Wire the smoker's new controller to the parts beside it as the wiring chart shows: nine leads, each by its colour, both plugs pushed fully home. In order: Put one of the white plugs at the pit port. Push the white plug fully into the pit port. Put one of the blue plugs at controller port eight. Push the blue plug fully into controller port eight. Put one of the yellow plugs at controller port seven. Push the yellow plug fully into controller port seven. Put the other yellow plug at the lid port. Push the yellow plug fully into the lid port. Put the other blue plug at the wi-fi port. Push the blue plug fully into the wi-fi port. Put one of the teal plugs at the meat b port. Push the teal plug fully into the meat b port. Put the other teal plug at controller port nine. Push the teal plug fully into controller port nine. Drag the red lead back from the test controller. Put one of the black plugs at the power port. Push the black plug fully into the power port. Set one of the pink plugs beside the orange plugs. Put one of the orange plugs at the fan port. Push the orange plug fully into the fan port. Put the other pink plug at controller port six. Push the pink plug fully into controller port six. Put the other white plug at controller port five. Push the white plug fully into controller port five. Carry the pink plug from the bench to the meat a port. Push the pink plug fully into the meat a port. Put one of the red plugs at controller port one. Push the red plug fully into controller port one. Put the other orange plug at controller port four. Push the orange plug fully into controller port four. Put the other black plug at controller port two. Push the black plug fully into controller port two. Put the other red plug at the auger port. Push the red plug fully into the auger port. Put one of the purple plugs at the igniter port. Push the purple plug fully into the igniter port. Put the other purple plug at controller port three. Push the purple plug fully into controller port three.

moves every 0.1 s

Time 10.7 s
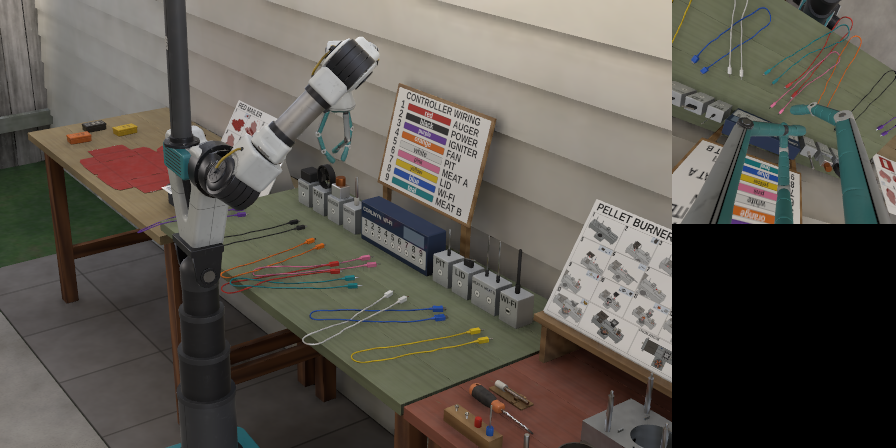C524 R501754918500600500450500586033t500534677i516509699m484509699e505664830

R498499501t500518482
R497498501t500512484
Rt500507490
hold
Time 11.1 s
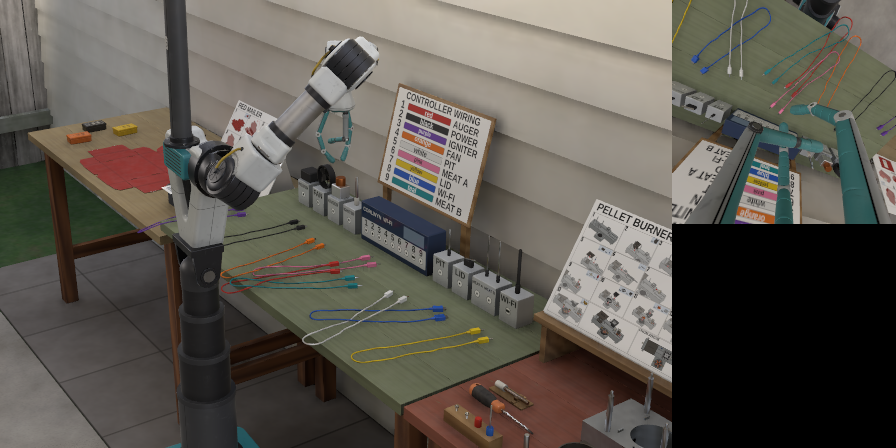C524 R501754918500600500450500586046t500553656i516509699m484509699e505664830

hold
R498500500
R500503498
R503507494
R507512489500498499500
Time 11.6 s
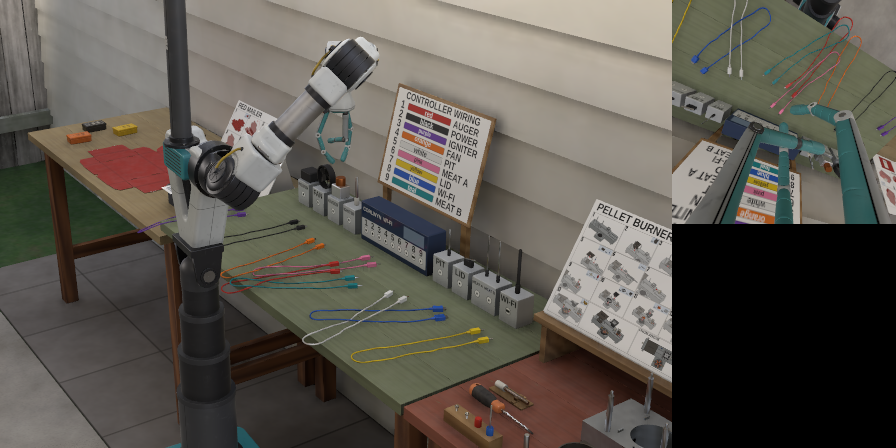C524 R501755918500600500450500586047t500554654i516509699m484509699e506665830

R510516485500496499500
R513520481500490497500
R514524479499483495500
R516526477499478494500
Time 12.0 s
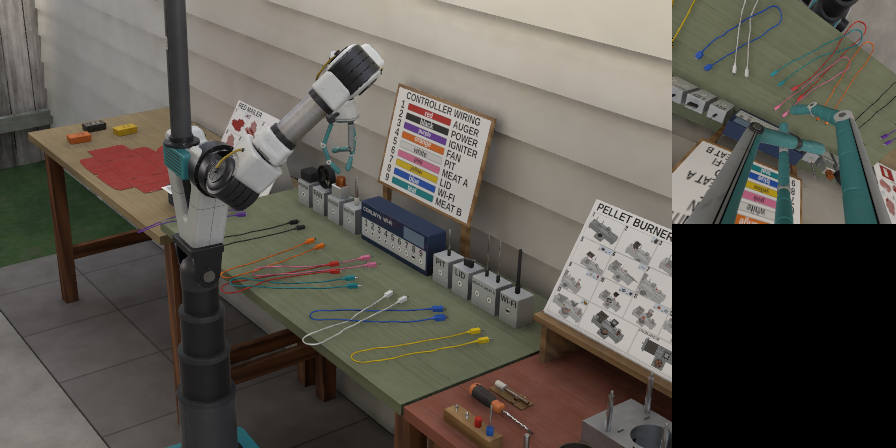C524 R505761912502600500442501582047t500554654i516509699m484509699e509667825

R516527476499475493500
R516527476499475493500
R516527476499474493500
R516527476499474493500e517522475
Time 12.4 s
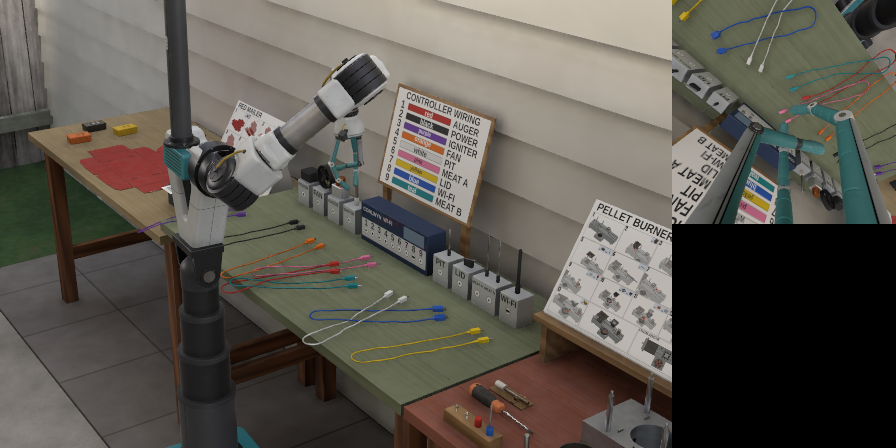C524 R511769905509600501423506564047t500554654i516509699m484509699e512671819

R516527476499474493500e518525472
R516527476499474493500e517525471
R516527475499475492500
R515526476499475492500
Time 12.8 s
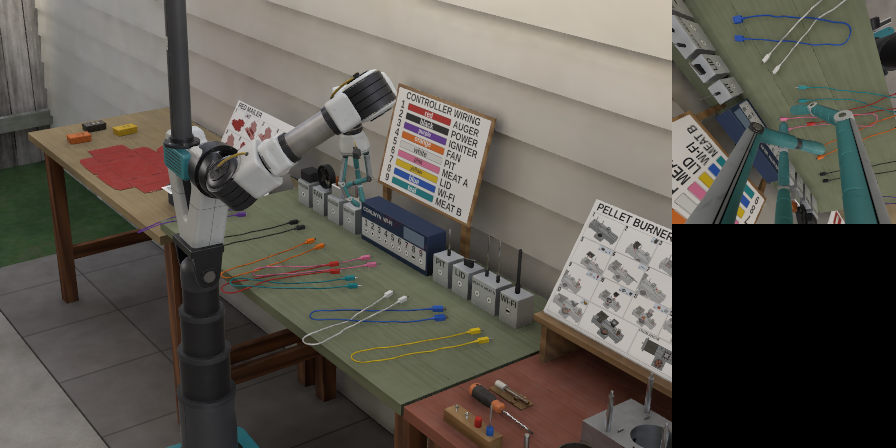C524 R518778897516599504409513540047t500554654i516509699m484509699e517678811

R515527476499475492500e512525469
R515527476499474493500e514533464
R516527475499474493500
R516527475499474493500e510535460
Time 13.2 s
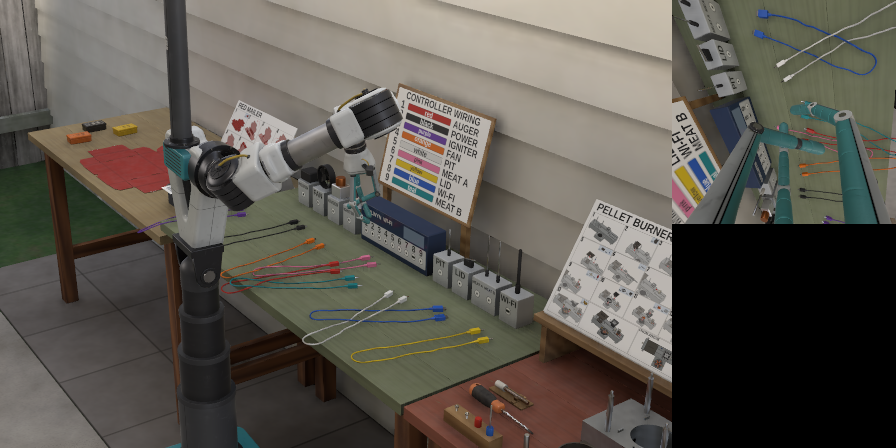C524 R523787890522597508403520513047t500554654i516509699m484509699e521686801

R516527475500475492500e508539457
R515528476500475492500
R515529477499475493500
R514530478499475493500e500539459
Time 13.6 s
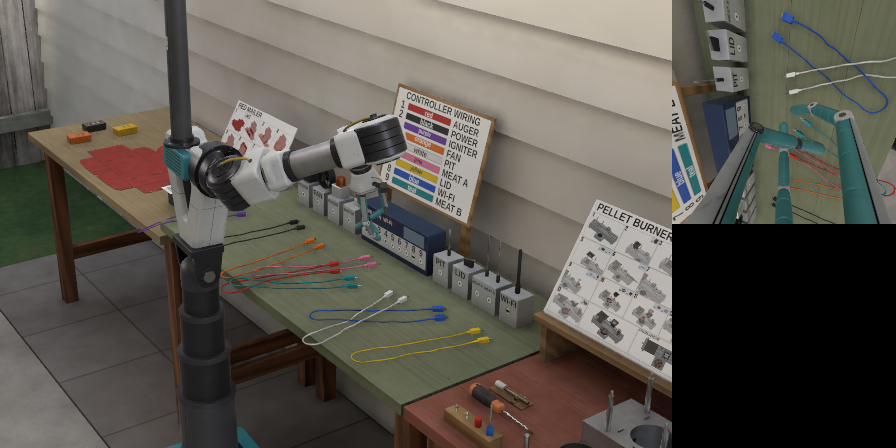C524 R529796883526595515405528487047t500554654i516509699m484509699e523697789

R513531478499474493500e497539459
R512532480499474492500e496540459
R511533481499474492500e493538460
R510535483499475492500e492540462
